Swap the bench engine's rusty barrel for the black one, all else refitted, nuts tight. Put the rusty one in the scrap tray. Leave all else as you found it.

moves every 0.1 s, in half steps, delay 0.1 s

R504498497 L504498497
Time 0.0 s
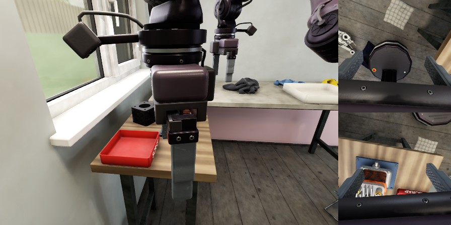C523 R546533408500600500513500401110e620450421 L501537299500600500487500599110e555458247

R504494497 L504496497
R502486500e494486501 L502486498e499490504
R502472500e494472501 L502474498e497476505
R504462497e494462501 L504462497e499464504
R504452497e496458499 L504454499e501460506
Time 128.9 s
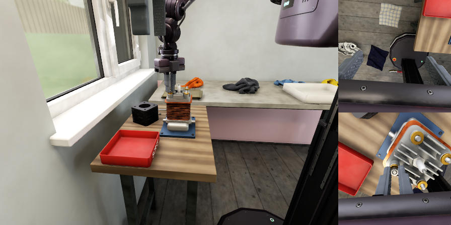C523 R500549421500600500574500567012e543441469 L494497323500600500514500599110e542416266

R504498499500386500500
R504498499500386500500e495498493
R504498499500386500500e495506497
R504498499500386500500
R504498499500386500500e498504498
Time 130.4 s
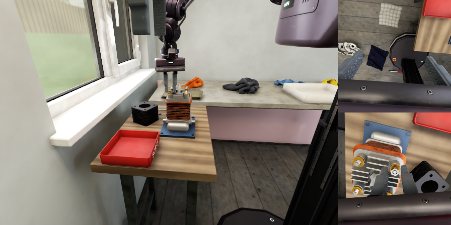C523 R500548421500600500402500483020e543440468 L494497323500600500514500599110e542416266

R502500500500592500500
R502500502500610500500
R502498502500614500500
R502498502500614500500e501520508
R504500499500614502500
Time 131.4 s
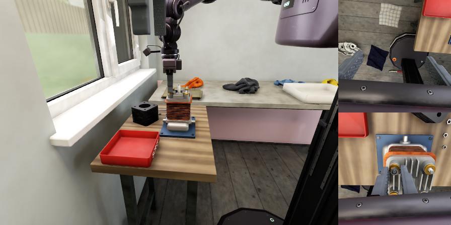C523 R500549421500600500524500597020e544452474 L494497323500600500514500599110e542416267

R502498502500614500500e498498498
R502498500500614500500
R502500500500614500500e495502495
R502500500500614500500e495494493
R502498500500614500500
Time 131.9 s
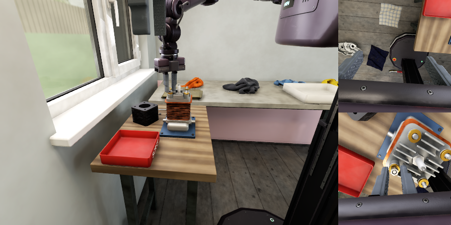C523 R500549421500600500597500524020e544452473 L494497323500600500514500599110e542416266

R504498499500616500500e497498496
R502498502500614500500
R502498502500614500500e498500498
R504500501500614500500e498500498
R502498500500614500500
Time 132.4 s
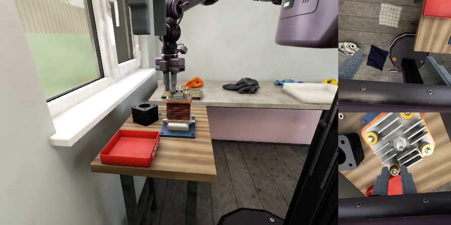C523 R500548421500600500557500418020e544452474 L494497323500600500514500599110e542416267

R502500500500614500500e495498493
R502500500500614500500
R502496500500606500480e498506498
R504498501500566500500
R502500500500524500500
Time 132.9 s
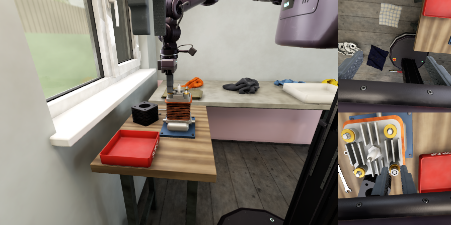C523 R500548421500600500471500404020e544453474 L494497323500600500514500599110e542416267

hold
R502498500
hold
hold
hold
R502498500500452502500
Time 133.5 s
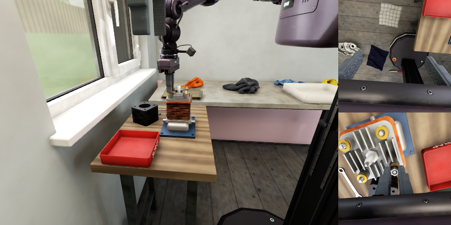C523 R500549421500600500466500406012e544453474 L494497323500600500514500599110e542416266

R502498500500404502500
R502498500500388500500e494480491
R502498500500386500500
R502498500500386500500e494476489
R502498500500386500500
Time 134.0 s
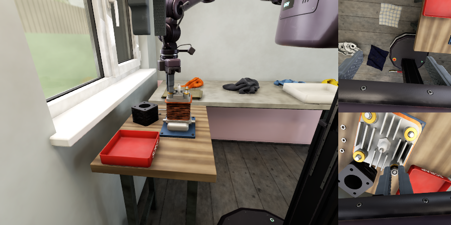C523 R500549421500600500553500415012e543448472 L494497323500600500514500599110e542416267

R502498500500386500500
R502498500500386500500e494478487
R504498499500384500500
R504498499500384500500
R504498499500386500500
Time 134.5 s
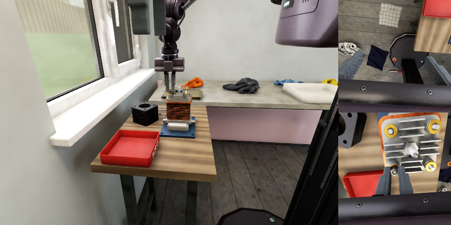C523 R500549421500600500600500509012e543442470 L494497323500600500514500599110e542416267

R504498499500386500500
R504498499500386500500e497494494
R502498500500386500500e498506500
R502498500500386500500
R504498499500386500500e498504498
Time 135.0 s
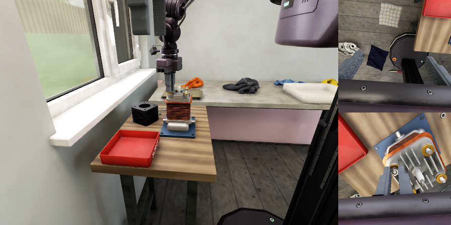C523 R500548421500600500528500596012e543440469 L494497323500600500514500599110e542416266

R504498499500386500500
R504498499500386500500e498502498
R504498499500386500500
R502498500500386500500e498504500
R502498500500386500500
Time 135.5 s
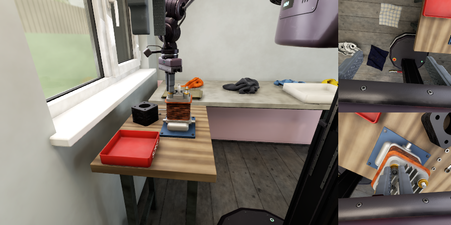C523 R500548421500600500428500569012e543440469 L494497323500600500514500599110e542416266

R502498500500386500500e498506500
R502498500500386500500
R502498500500394500510e498506500
R504498499500434500508
R504498499500478500500
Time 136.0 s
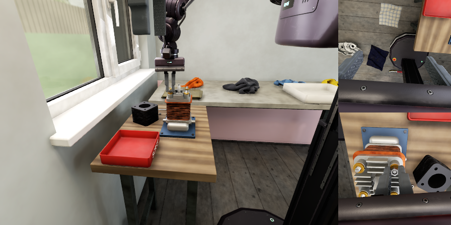C523 R500548421500600500401500486012e543441469 L494497323500600500514500599110e542416266

R504498499500496500500
hold
R502498502
R500498502500508500500
R500498502500550500500
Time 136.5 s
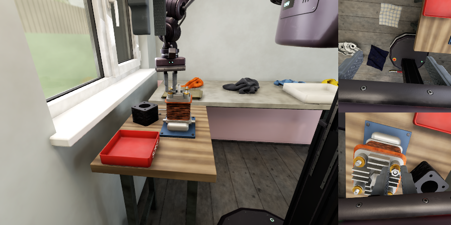C523 R500548421500600500401500484020e543441469 L494497323500600500514500599110e542416266

R502500500500592500500
R504500499500610500500
R502498502500614500500
R502498502500614500500
R502500500500614500500
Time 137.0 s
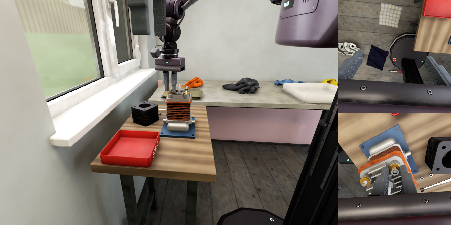C523 R500548421500600500425500566020e544448472 L494497323500600500514500599110e542416266

R502500500500614500500
R502498500500614500500e498518500
R504498499500614500500
R504500501502614500500e495500495
R502500502502614500500
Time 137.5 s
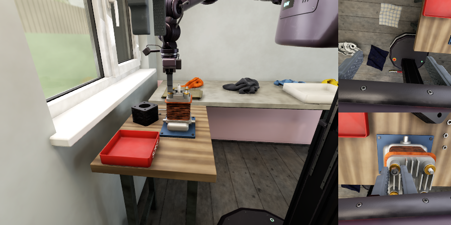C523 R500548421500600500524500597020e544452474 L494497323500600500514500599110e542416266

R500498500500614502500e497500496
R504500499500616500500e497496496
R502498500500614500500
R502498500500614500500e495500495
R502498500500614500500e498496498
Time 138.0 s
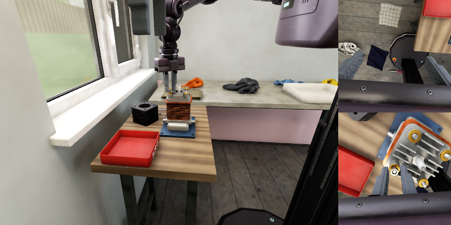C523 R500548421500600500597500523020e544452474 L494497323500600500514500599110e542416267

R502498500500614500500e498502498
R504500501500616500500e497498496
R502498500500614500500
R502498500500614500500e498500498
R502500502500614500500e495494493
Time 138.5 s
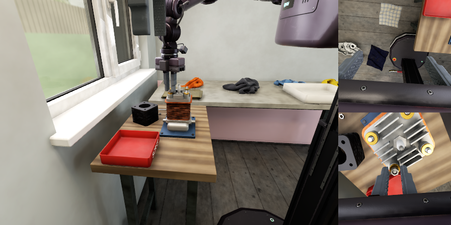C523 R500548421500600500566500425020e544452474 L494497323500600500514500599110e542416266

R502498500500614500500
R504500499500614500500
R504500499500606500480e501518504
R502498502500566500500
hold
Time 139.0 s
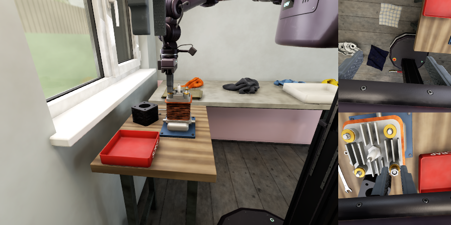C523 R500548421500600500471500404020e544454474 L494497323500600500514500599110e542416266

R502498500500504500500
R502498500500492500500
R502498500500452500500
R502498500500412500500
R502498500500394500500e495480493
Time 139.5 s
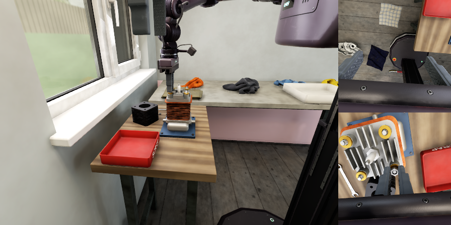C523 R500548421500600500491500400012e544453474 L494497323500600500514500599110e542416267

R502498500500392500500
R502498500500390500500
R502498500500390500500e494482491
R502498500500390500500
R502498500500392500500e494476487
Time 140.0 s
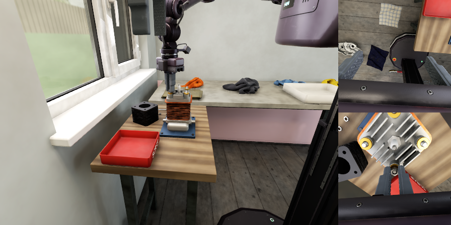C523 R500548421500600500581500441012e543448472 L494497323500600500514500599110e542416267

R502498500500392500500
R502498500500390500500
R504498499500390500500e496478488
R504498499500392500500
R504498499500390500500
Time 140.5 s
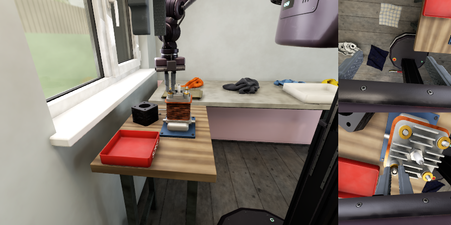C523 R500548421500600500592500540012e543442469 L494497323500600500514500599110e542416267

R504498499500390500500e497494494
R504498499500392500500
R504498499500392500500e498502498
R504498499500390500500
R504498499500390500500e498506500
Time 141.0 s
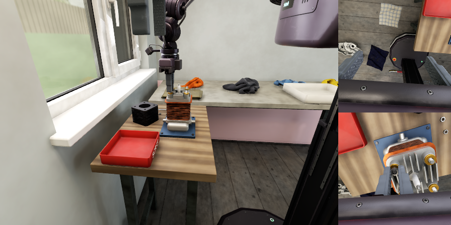C523 R500548421500600500511500599012e543440469 L494497323500600500514500599110e542416266

R504498499500392500500
R504498499500392500500e498502498
R504498499500390500500e495504495
R504498499500390500500e495508497
R504498501500390500500
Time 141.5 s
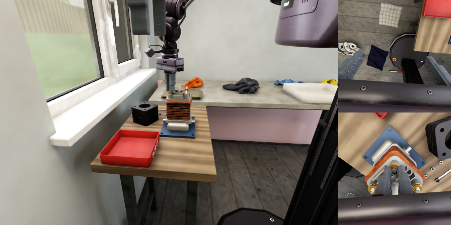C523 R500548421500600500420500560012e543440469 L494497323500600500514500599110e542416266

R504498501500398500500
R502494500500438500500
R502492500502478498500
R502494502
hold
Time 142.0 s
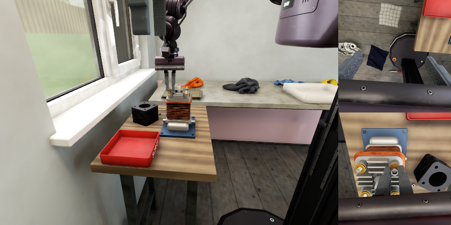C523 R500547421500600500400500504012e543438468 L494497323500600500514500599110e542416266

hold
hold
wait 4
R504492501
R502484502498506502500
R494480499498530502500
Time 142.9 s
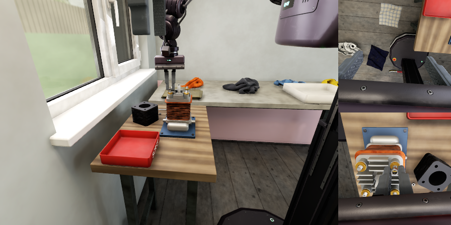C523 R500545421500600500400500506012e544437468 L494497323500600500514500599110e542416266

R484482499500556500500
R478492500500578500500
R473504498500592500500
R471514498500596500500
R471518498500596500500
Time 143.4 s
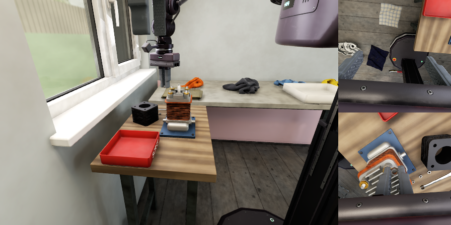C523 R493545421500600500431500572012e541443468 L494497323500600500514500599110e542416267

R473522498500598500500
R473526498500598502500
R471530498500598502500
R473532498500598500500
R473536498500598500500e482538479
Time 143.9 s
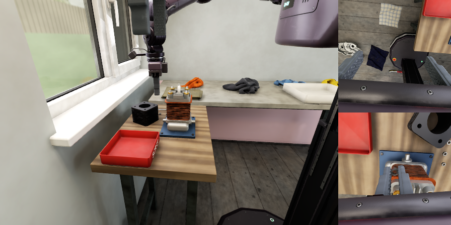C523 R485553420500600500517500599012e537454464 L494497323500600500514500599110e542416266

R471540498500598502500e482540475
R471546498500598500500e481548471
R474552500500598500500
R473562498500598502500
R473570498500594502500
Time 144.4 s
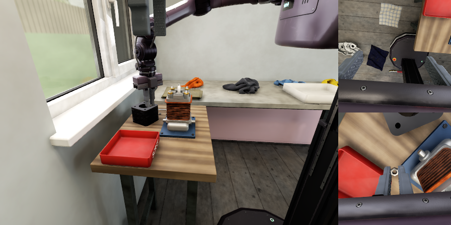C523 R475569420500600500593500536012e533467457 L494497323500600500514500599110e542417266

R478586500500584500500
R482592499500570502500
R490584500500546502500
R496570501500522502500
R500546500500508502500
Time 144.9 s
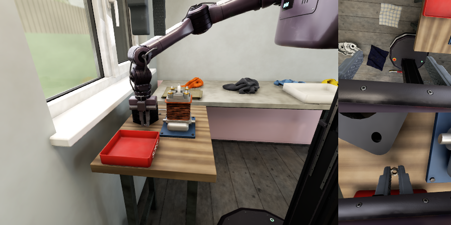C523 R471592420500600500599500490012e531484445 L494497323500600500514500599110e542417266

R502524502500502500510
R502508502
hold
hold
hold
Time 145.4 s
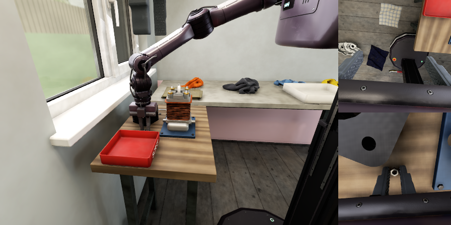C523 R471594420500600500599500489022e531486442 L494497323500600500514500599110e542417266

hold
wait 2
R504476501
R504452499
R502434502
R504426501500500500540e496456523
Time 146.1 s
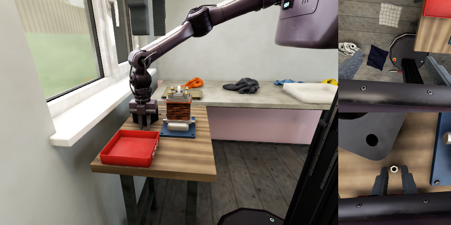C523 R471587419500600500599500490022e531481447 L494497323500600500514500599110e542417266

R504424501500500500540
R504424501500500500540
R506418501500500500540
R511410502500500500540e500442522
R521408505500500500540e502420524
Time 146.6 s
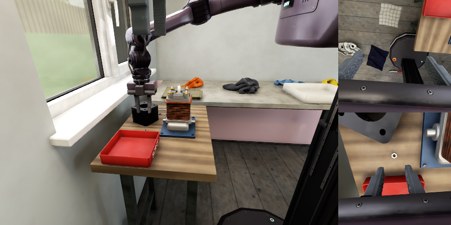C523 R472566420500600500599500490050e532468456 L494497323500600500514500599110e542417266

R532408507500500500540e510412527
R548416511500500500540e522420535
R563428516500502498540e531430540
R578448520500502498532e540446546
R586466521e547468553
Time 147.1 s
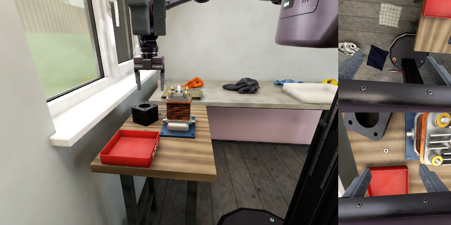C523 R484543423499600500599501489099e540447468 L494497323500600500514500599110e542416266

R593488522500502498500e547492553
R593508522e547506551
R578532518500502500500e537520541
R559548513e522524525
R533558507e503530508
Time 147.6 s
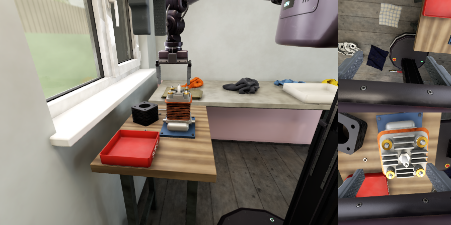C523 R507545428499600500599501487109e552448480 L494497323500600500514500599110e542416267

R511560502e492540499
R502548500e487532492
R502532500
R502516500
hold
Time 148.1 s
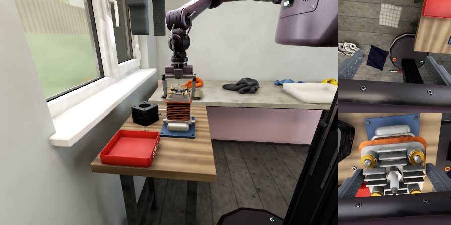C523 R509558429500600500599500487110e550455480 L494497323500600500514500599110e541416266

hold
R502498500500500500460
R502498500500500500460
R502498500500500500460
hold
